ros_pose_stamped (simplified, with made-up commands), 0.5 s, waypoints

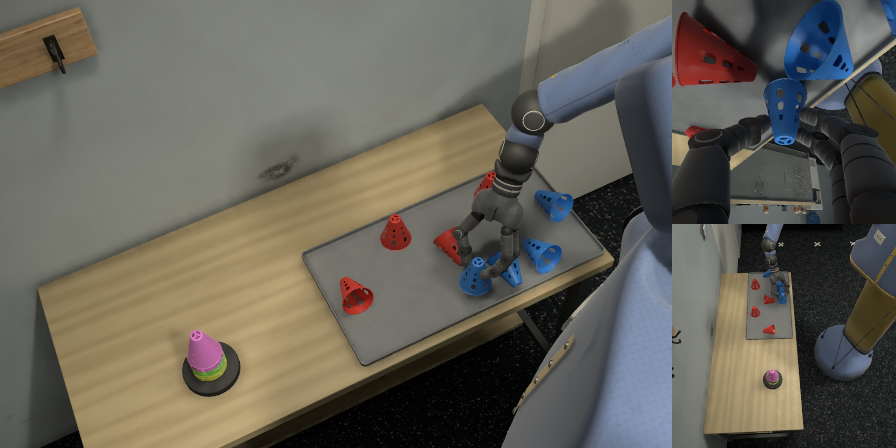R 457 -420 89, -1 52 -85, -100 0 1, 33, tips 0 -28 177, 15 29 178, -15 25 178. Base. Camera 55 487 1570, 39 -45 -80, -82 -57 -8
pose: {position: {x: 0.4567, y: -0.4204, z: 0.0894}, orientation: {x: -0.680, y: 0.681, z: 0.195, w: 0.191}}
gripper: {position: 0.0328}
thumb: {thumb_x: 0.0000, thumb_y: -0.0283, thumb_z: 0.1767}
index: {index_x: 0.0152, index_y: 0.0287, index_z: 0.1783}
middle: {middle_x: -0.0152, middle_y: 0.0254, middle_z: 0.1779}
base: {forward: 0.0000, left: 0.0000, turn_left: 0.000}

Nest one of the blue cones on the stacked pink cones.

pose: {position: {x: 0.4568, y: -0.4197, z: 0.1549}, orientation: {x: -0.680, y: 0.680, z: 0.196, w: 0.190}}
gripper: {position: 0.0170}
thumb: {thumb_x: 0.0000, thumb_y: -0.0182, thumb_z: 0.1736}
index: {index_x: 0.0152, index_y: 0.0202, index_z: 0.1760}
middle: {middle_x: -0.0152, middle_y: 0.0191, middle_z: 0.1759}
base: {forward: 0.0000, left: 0.0000, turn_left: 0.001}
